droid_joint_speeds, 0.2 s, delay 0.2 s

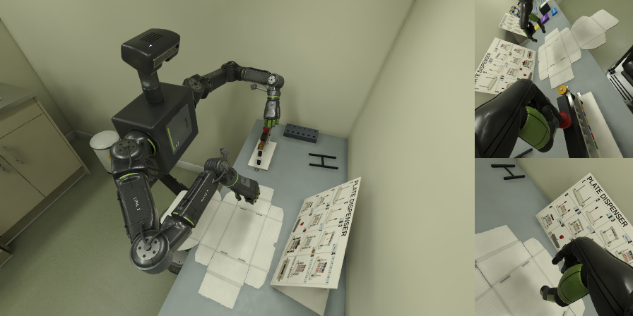R joints 77 48 -79 132 51 -80 64, 412 -107 173, 0 0 -100, 94 33 0, 28, tips 15 17 124, 15 76 125, 6 43 74, -10 40 66, -21 39 59. L joints 59 79 -52 106 117 -77 -57, 385 313 202, 1 0 -100, -15 99 0, 0, tips 21 -43 81, 19 -40 121, 6 -44 75, -10 -40 66, -22 -39 59. Torso joints 424. Base. Camera 524 -581 897, -22 66 -72, 95 32 1

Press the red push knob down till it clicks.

[0.00, 0.02, 0.00, 0.01, 0.00, 0.01, 0.00, 0.71, 0.000, 0.000, 0.000, 0.000, 0.000, 0.000, 0.000, 0.000, 0.000, 0.000, 0.000, 0.000, 0.000, 0.000, 0.000, 0.12, -0.01, 0.08, 0.01, 0.03, -0.15, 0.12, 1.00, 0.000, 0.000, 0.000, -0.001, -0.007, 0.001, 0.000, 0.000, 0.000, 0.000, 0.000, 0.000, 0.000, 0.000, 0.000, 0.001, 0.000, 0.001, 0.00]
